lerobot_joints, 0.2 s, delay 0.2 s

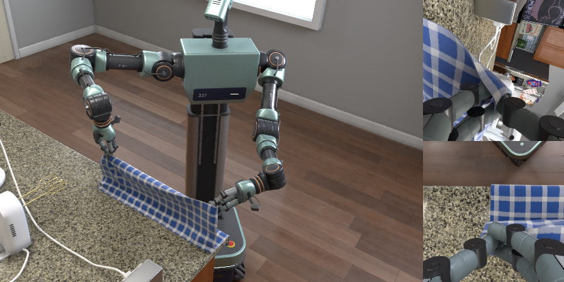R joints -3 99 109 103 -94 -30, 367 -475 1079, -19 3 -98, 65 75 -10, 0, tips 0 -4 145, 12 3 147, -12 8 147. L joints 49 -14 50 61 -69 120, 697 -120 1072, 26 -94 -24, 29 -16 94, 0, tips 0 6 146, 12 -5 149, -12 2 146. Torso joints 739. Camera 1742 -362 2061, -81 17 -56, 17 98 6
{"right_j1.pos": -2.9, "right_j2.pos": 99.3, "right_j3.pos": 109.2, "right_j4.pos": 103.0, "right_j5.pos": -94.1, "right_j6.pos": -29.7, "right_grip.pos": 0, "right_thumb_x.pos": 0.0, "right_thumb_y.pos": -3.9, "right_thumb_z.pos": 145.3, "right_index_x.pos": 11.5, "right_index_y.pos": 2.5, "right_index_z.pos": 146.6, "right_middle_x.pos": -11.5, "right_middle_y.pos": 7.6, "right_middle_z.pos": 147.4, "left_j1.pos": 48.9, "left_j2.pos": -14.5, "left_j3.pos": 50.1, "left_j4.pos": 61.3, "left_j5.pos": -69.0, "left_j6.pos": 120.2, "left_grip.pos": 0, "left_thumb_x.pos": 0.0, "left_thumb_y.pos": 6.2, "left_thumb_z.pos": 145.8, "left_index_x.pos": 11.5, "left_index_y.pos": -5.3, "left_index_z.pos": 148.5, "left_middle_x.pos": -11.5, "left_middle_y.pos": 2.0, "left_middle_z.pos": 145.9, "t1.pos": 738.7}

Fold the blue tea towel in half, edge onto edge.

{"right_j1.pos": 5.4, "right_j2.pos": 97.6, "right_j3.pos": 105.2, "right_j4.pos": 99.1, "right_j5.pos": -95.7, "right_j6.pos": -34.1, "right_grip.pos": 0, "right_thumb_x.pos": 0.0, "right_thumb_y.pos": 1.8, "right_thumb_z.pos": 143.2, "right_index_x.pos": 11.5, "right_index_y.pos": -2.3, "right_index_z.pos": 144.3, "right_middle_x.pos": -11.5, "right_middle_y.pos": 0.5, "right_middle_z.pos": 144.4, "left_j1.pos": 56.1, "left_j2.pos": -16.1, "left_j3.pos": 44.0, "left_j4.pos": 62.3, "left_j5.pos": -65.6, "left_j6.pos": 124.7, "left_grip.pos": 0, "left_thumb_x.pos": 0.0, "left_thumb_y.pos": -6.8, "left_thumb_z.pos": 139.5, "left_index_x.pos": 11.5, "left_index_y.pos": 9.9, "left_index_z.pos": 142.4, "left_middle_x.pos": -11.5, "left_middle_y.pos": 8.9, "left_middle_z.pos": 142.3, "t1.pos": 738.7}
